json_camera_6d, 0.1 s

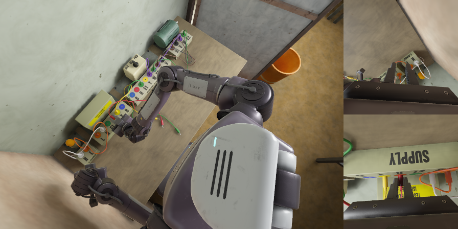R -317 20 1063, -72 -37 59, -59 78 -22, 12. L -326 245 840, -21 13 97, -97 12 -23, 24. Base. Camera 1939, 5 -25 -97
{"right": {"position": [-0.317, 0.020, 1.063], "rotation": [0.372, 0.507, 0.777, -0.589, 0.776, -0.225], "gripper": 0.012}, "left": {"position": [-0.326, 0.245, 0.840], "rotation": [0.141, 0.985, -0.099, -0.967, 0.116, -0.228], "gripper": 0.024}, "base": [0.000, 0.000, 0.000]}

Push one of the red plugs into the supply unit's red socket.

{"right": {"position": [-0.317, 0.019, 1.062], "rotation": [0.373, 0.508, 0.777, -0.591, 0.775, -0.223], "gripper": 0.024}, "left": {"position": [-0.325, 0.246, 0.840], "rotation": [0.141, 0.985, -0.100, -0.967, 0.115, -0.229], "gripper": 0.024}, "base": [0.000, 0.000, 0.000]}
